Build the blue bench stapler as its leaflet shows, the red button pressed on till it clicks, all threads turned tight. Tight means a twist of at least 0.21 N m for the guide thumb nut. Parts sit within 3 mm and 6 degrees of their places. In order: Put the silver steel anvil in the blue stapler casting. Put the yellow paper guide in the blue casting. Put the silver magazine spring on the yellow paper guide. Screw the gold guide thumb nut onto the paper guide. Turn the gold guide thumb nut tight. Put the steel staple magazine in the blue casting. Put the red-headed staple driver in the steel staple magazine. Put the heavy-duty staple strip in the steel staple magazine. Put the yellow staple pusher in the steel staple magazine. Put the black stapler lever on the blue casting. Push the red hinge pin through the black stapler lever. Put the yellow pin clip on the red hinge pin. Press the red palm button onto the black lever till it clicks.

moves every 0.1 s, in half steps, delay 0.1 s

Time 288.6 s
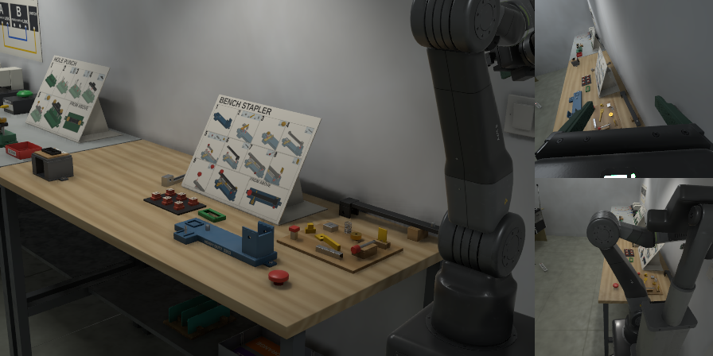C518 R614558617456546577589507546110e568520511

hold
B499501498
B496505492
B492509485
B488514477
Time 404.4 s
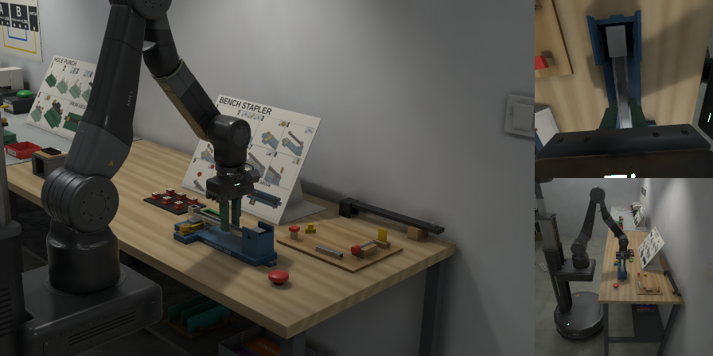C518 R481656638500600501428500430022e436520615

hold
hold
R498496500
R498486500
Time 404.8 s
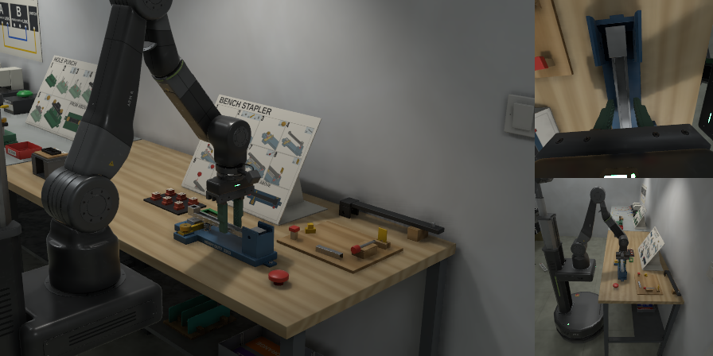C518 R481657637500600501428500430034e436520615

R500474500500500498506
R505470506495500494500
R510472515489498489500
R521476530482496484500
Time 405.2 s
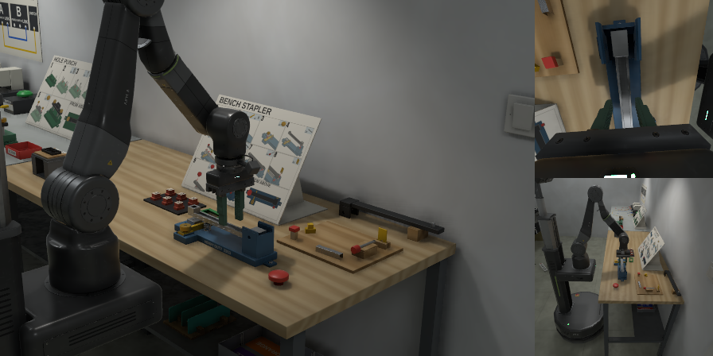C518 R482651639504600497429501430040e432518613

R529482545478496478500
R534488555476496476500
R538492557476496476500
R542496556478496476500
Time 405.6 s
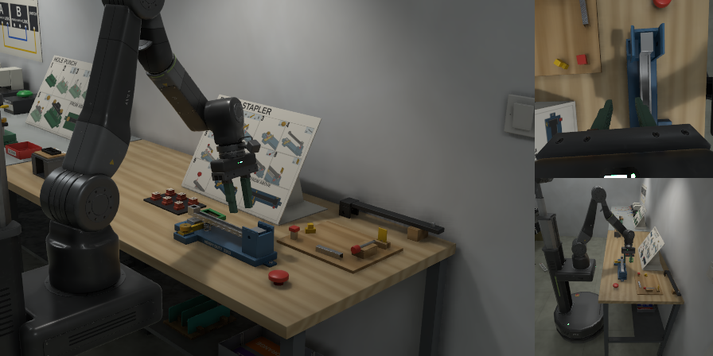C518 R490648651522595479431500428040e433522623

R542498554478494476500
R537502545480494478500
R533504533484496480500
R528504519486498483500
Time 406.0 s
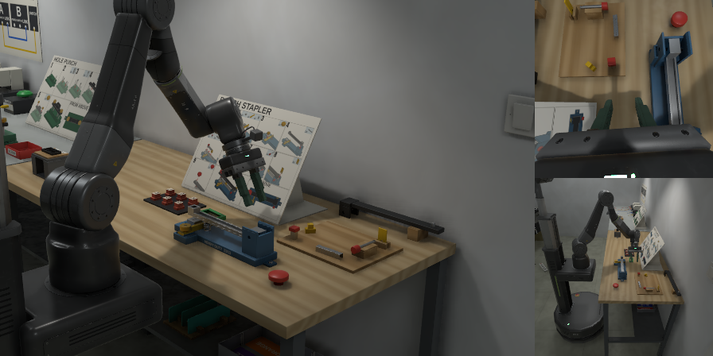C518 R498648661538586466434500425040e436529636

R521504508491498487500
R512502501495498492500
R506502495496498496500
R504500496
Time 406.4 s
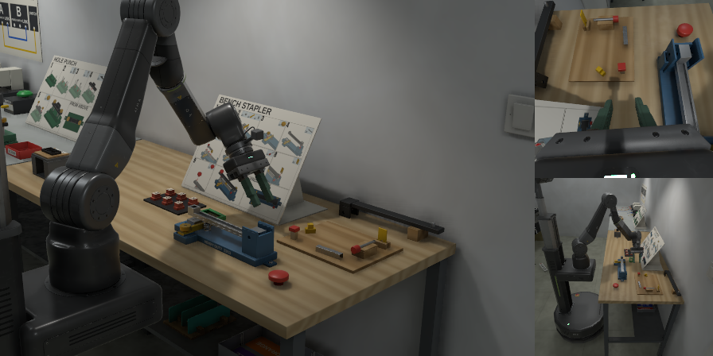C518 R501649662544581462435500424040e438531640

R502500498500500498500
hold
hold
hold
R509500489
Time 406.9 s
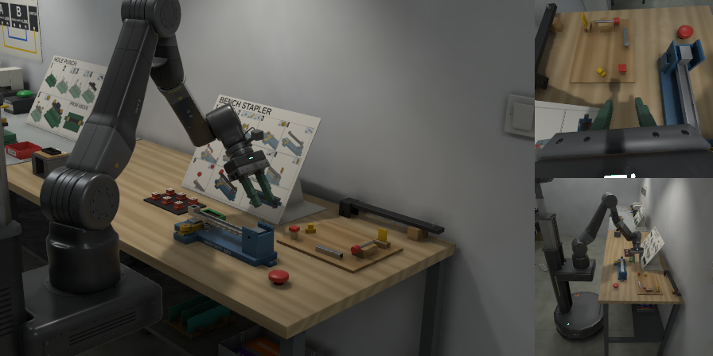C518 R502649662545581462435500424040e438532640

R522502478
R535508466500502500500
R542510460
R544512459
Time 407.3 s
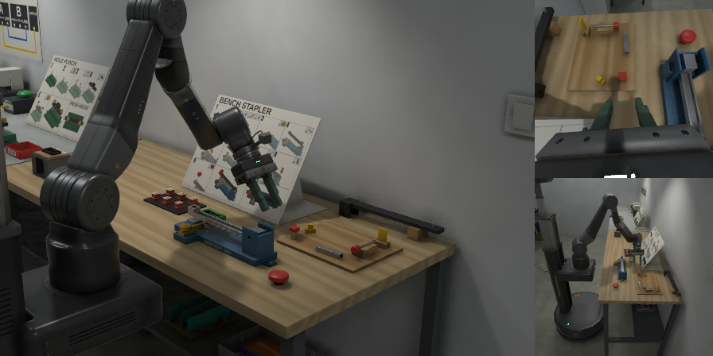C518 R509651656544581461434500425040e443532638

R540512462
R535514466
R529516471
R524520476500502500500
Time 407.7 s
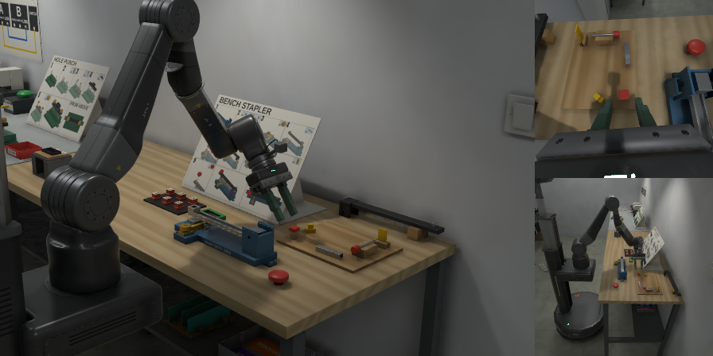C518 R517655649544581461434500425040e449534636

R520522480
R513520487
R505516493
R502508496
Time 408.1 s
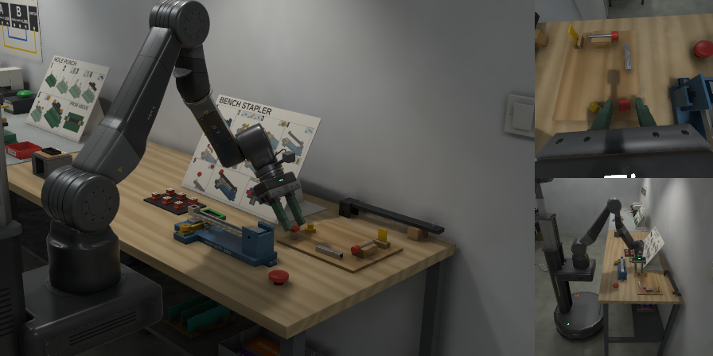C518 R521659646544581461433500426040e454537637

R500502498
hold
R498498500500500500472
hold
hold
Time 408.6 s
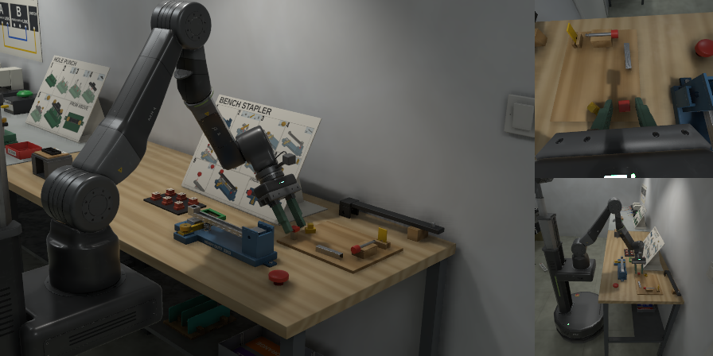C518 R521660646544581461433500426040e454537637

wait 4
R500500498500500500490
hold
hold
R496488498502500500500
R488474501504500500500
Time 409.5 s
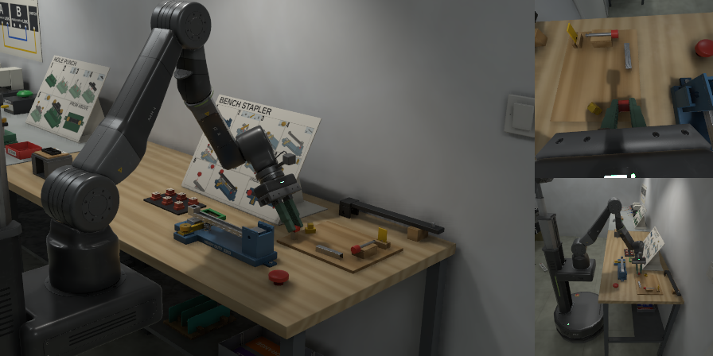C518 R521659646544581461433500426019e453536637

R467466507506502499500
R443466514510502501500
R423466518512502501500
R411468519512504501500
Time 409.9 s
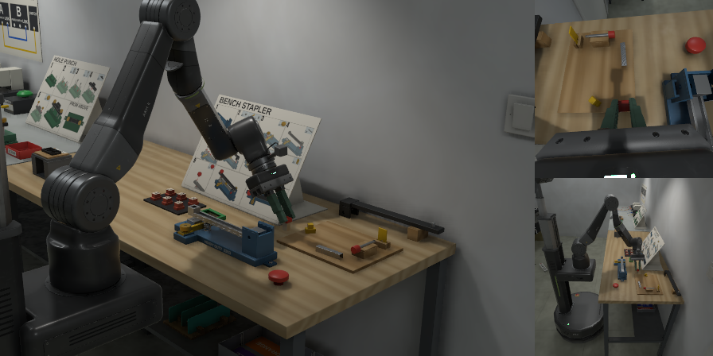C518 R512652648543583465433504426019e443529632

R407472519512504501500
R407476519510504503500
R405478520510504503500
R405480520512504501500
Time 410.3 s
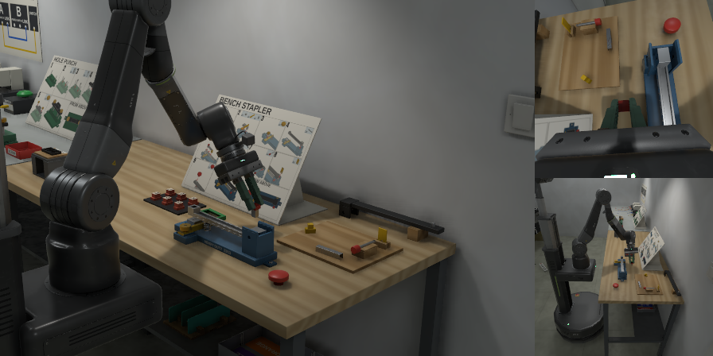C518 R491647652542586472430510429019e429522627

R405482520512504501500
R408484521512504501500
R416488521512504501500
R425492516510506501500
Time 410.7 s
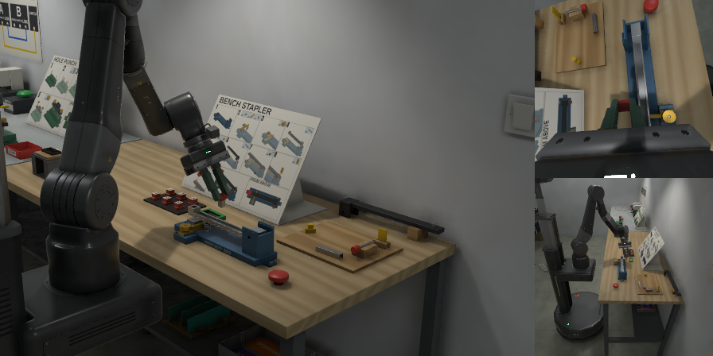C518 R471643657542588479429517432019e417518621

R441498512508504501500
R455504511508502501500
R475506507506502501500
R488504503504502502500
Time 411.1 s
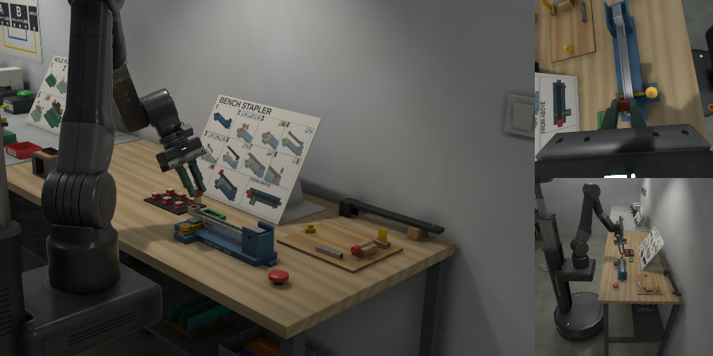C518 R459643660541590483427521435019e413517619

R496504500
hold
hold
R500500498
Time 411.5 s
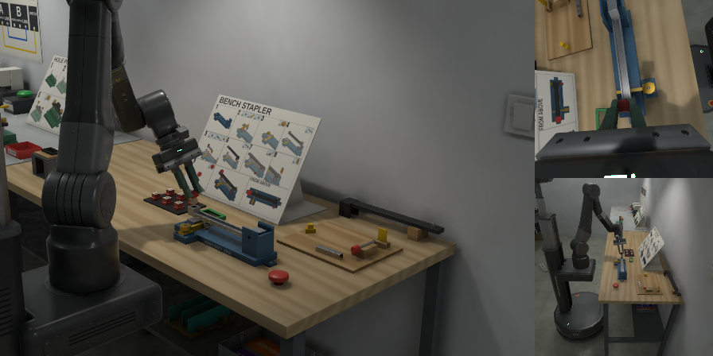C518 R458644660540590484426521436019e413517619

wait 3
R500502498
R502504498
R502506498
R502506498
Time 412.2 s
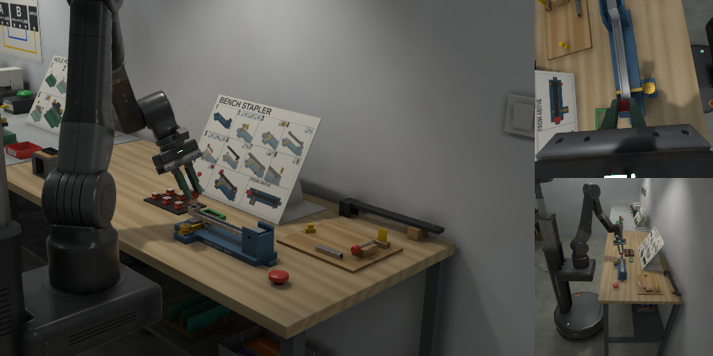C518 R458645660540590484426521436019e413517620

R500504496
R500502496
R500502496
R499502494
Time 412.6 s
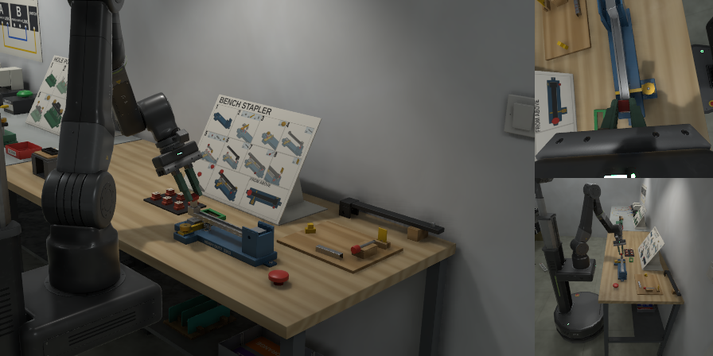C518 R458645659540590484426522436019e413518621

R498500496496498500500
R500500500486498499500
R500500502478498500500
R500500502474496501500
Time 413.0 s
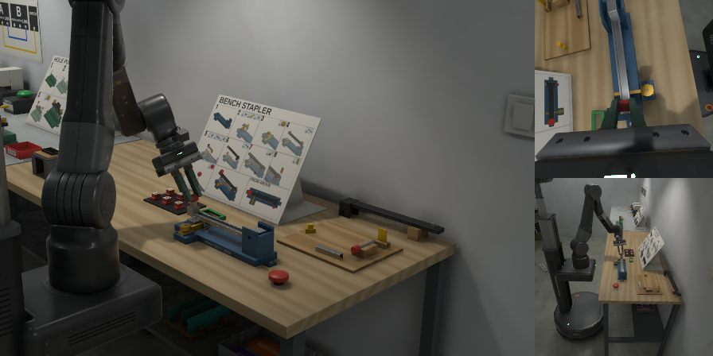C518 R458646659541589478427517434019e413518623

R500500504474496501500
R500502504474498501500
R500500504476500500500
R500500502486500499500
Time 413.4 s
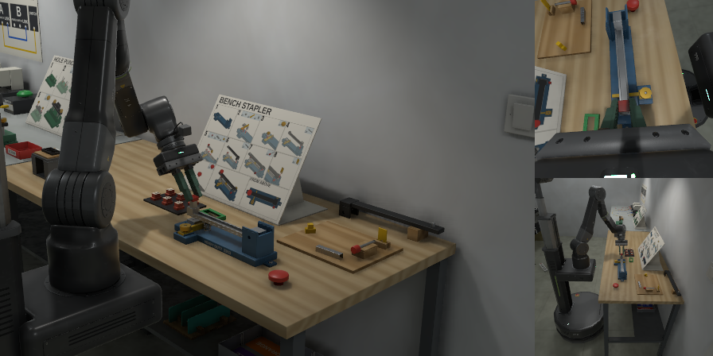C518 R458646660541582460428501430019e414524634

R500500500496500498500
hold
R500498500500500500500
hold
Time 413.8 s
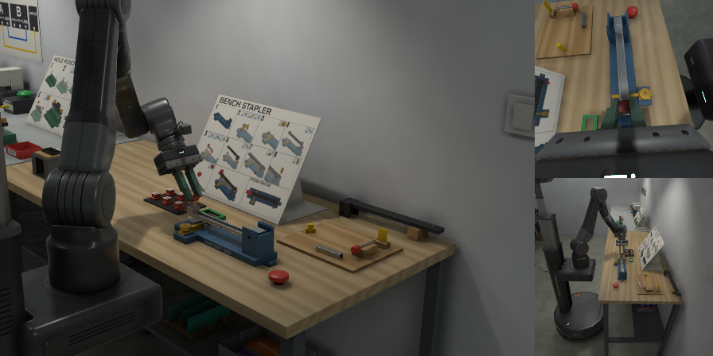C518 R458646661541581458428500430019e414524636

hold
R502500498
R502502498
R502506500
R502508500
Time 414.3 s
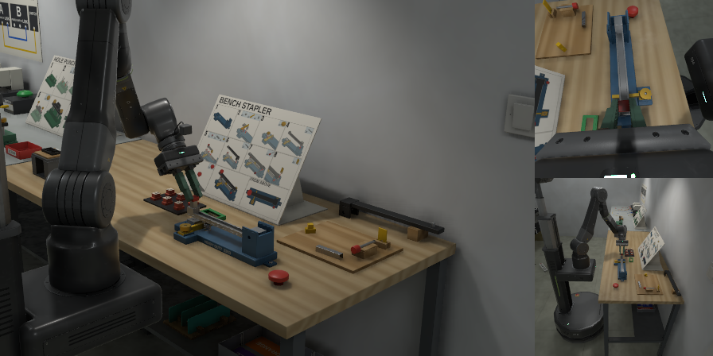C518 R458647661541581458429500430019e414525636

R502510500500502500500
R502510498
R500510498
R500506498
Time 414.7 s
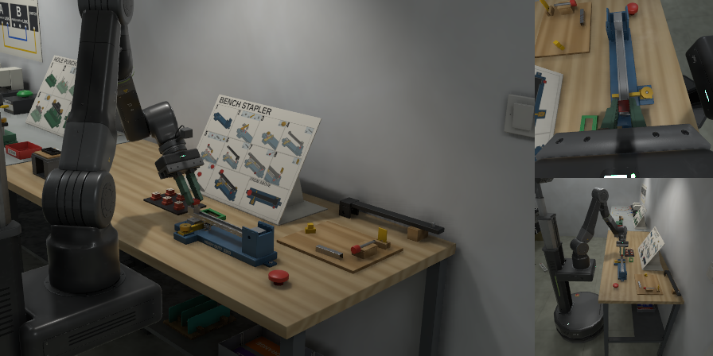C518 R458649661541581457428500431019e414526639

R500504498
hold
hold
R500500498500500500513
hold
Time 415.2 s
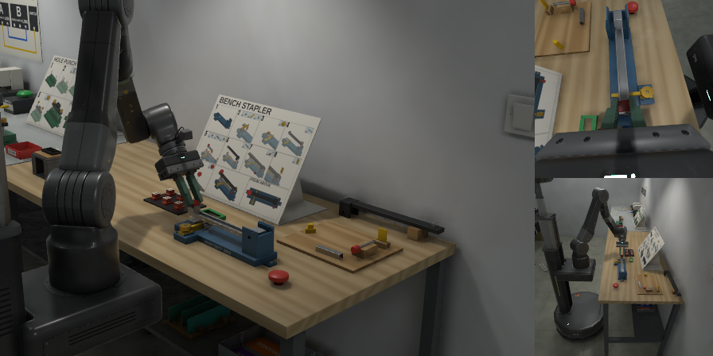C518 R458650661541581457428500431019e414526639

hold
hold
R500494498
R498484500
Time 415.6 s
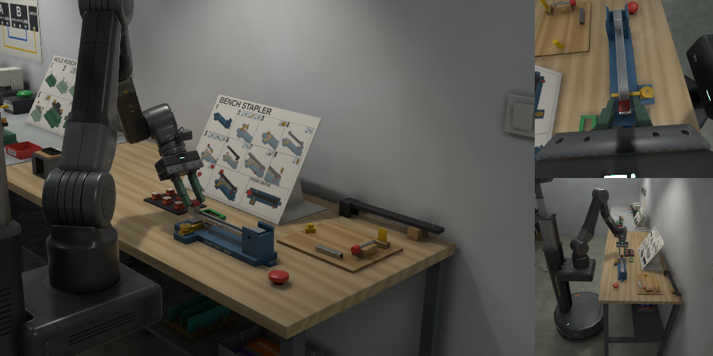C518 R458650661541581457428500431032e414526639

R506474499
R525472489498500498500
R550476477498498498500
R575486464498498496500
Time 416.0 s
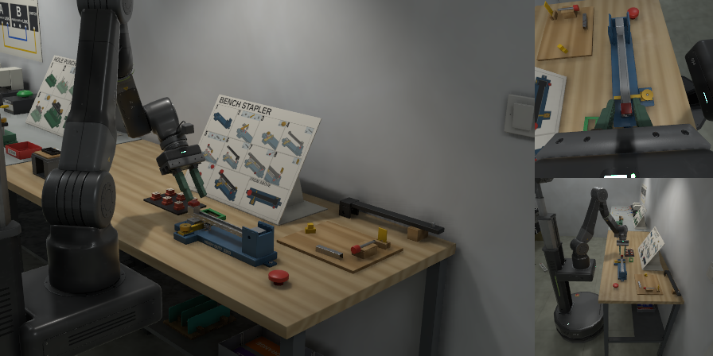C518 R462645660542580457428500431032e416524635

R588494457498498496500
R592500457496498496500
R592502457496498496500
R592502455497498494500
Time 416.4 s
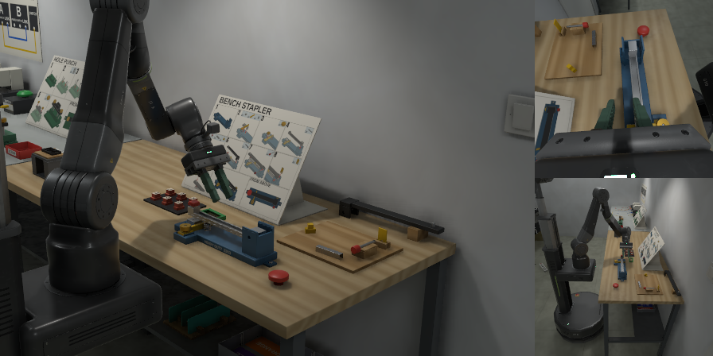C518 R481644651544578455429499430032e427524633

R592504455497498494500
R592506455496498496500
R592508457496498496500
R592508457497498494500
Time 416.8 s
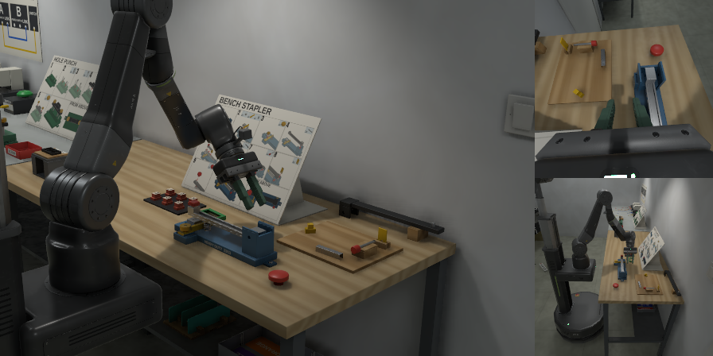C518 R502645642546576454430499429032e439527631

R592510457497498494500
R590510455498498496500
R588512457498498496500
R581514462498498496500
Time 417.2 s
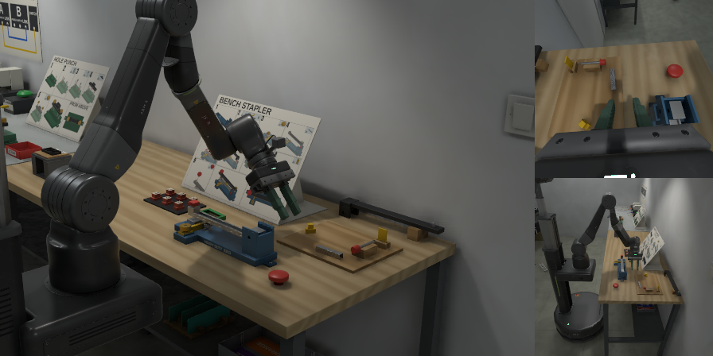C518 R522647632548574453430500428032e452531628

R567514467498498496500
R552514473498498496500
R536512480498498496500
R519508490
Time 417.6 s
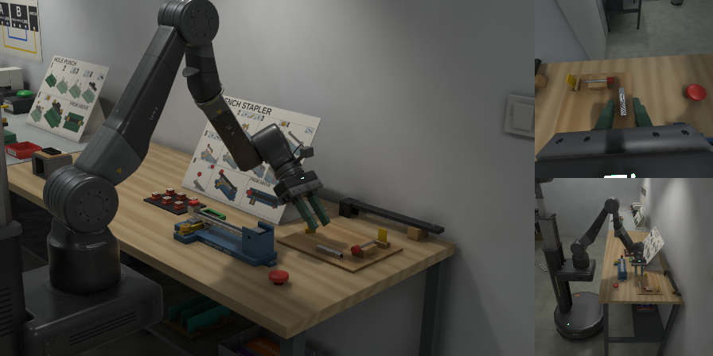C518 R536651625550572452431499427032e461536627

R508504497
R502502498500500498500
R500502498
hold
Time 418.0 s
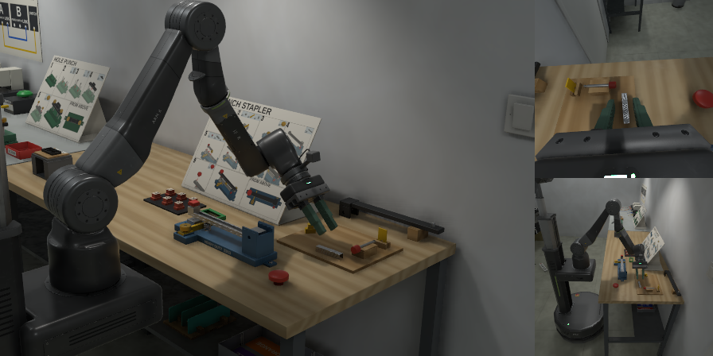C518 R538652625551571452431500427032e463537627

hold
hold
R502512498500498500500
R504526496500496500500
R505534491
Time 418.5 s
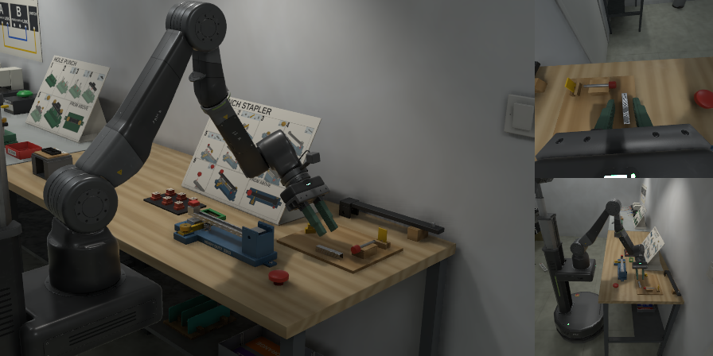C518 R539654624552571452432500427032e465538627

R505536491500498500500
R503530494
R502520496
R500508498
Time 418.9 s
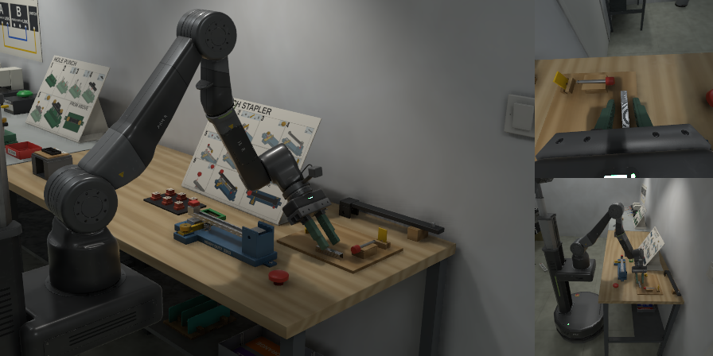C518 R540661623552571452433500426032e469542628

R498502498
hold
R498498500500500500476
hold
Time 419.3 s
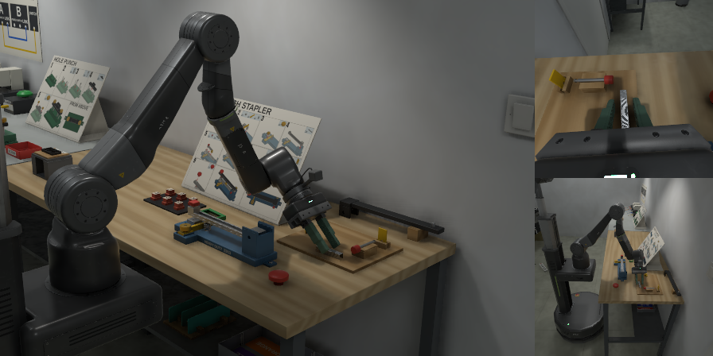C518 R540662623552571453433500426032e470542628

hold
hold
hold
hold
hold
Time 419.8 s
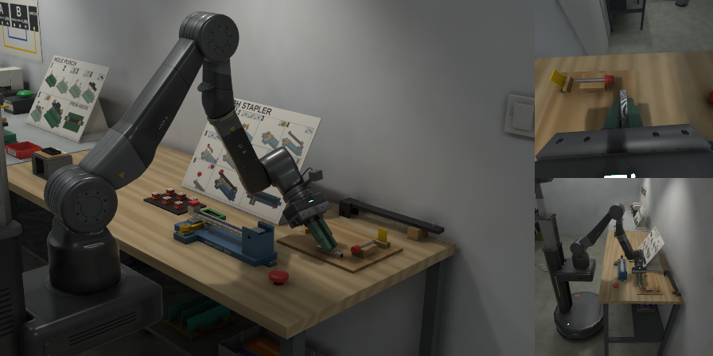C518 R540662623552571453433500426012e470542628

R500500498
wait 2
R494488501
R486474503498500500500
R465468514496502502500
R440468522494502505500
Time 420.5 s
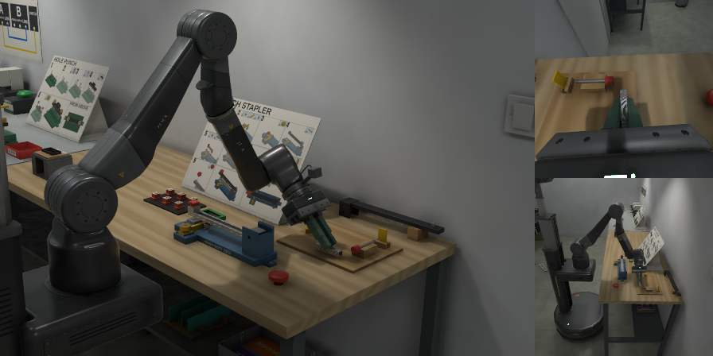C518 R538659624552571452433499426012e465539629

R423468532494502505500
R413470535494504505500
R409474535495504507500
R407478535495502507500
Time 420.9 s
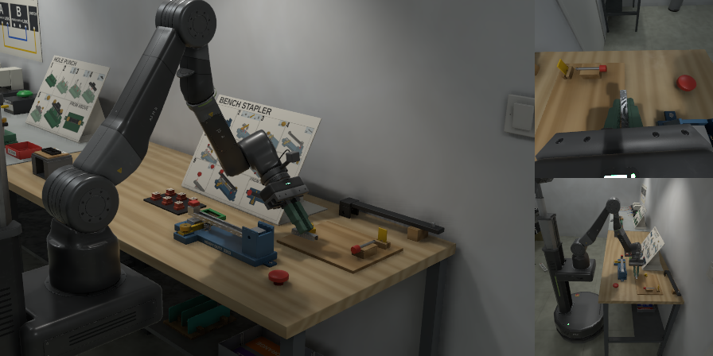C518 R521652631549570448432494427012e452533633

R407480537495502507500
R407480537494504505500
R407482537496504504500
R407484537497504506500
